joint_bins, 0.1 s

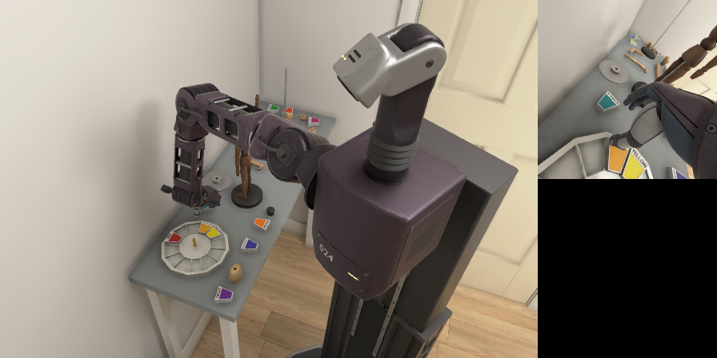R joints 36 87 -114 89 -115 50 7, 64 -561 62, 4 -14 -99, -94 -35 1, 53, tips 13 6 104, 20 73 105, 6 72 105, -8 34 56, -17 33 50. Torso joints 823. Base. Camera 493 254 1042, -46 -56 -69, -77 64 0

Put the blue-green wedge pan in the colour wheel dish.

125 126 127 119 134 121 130 169 128 128 128 128 128 128 128 128 128 128 128 128 128 128 128 128 128 128 128
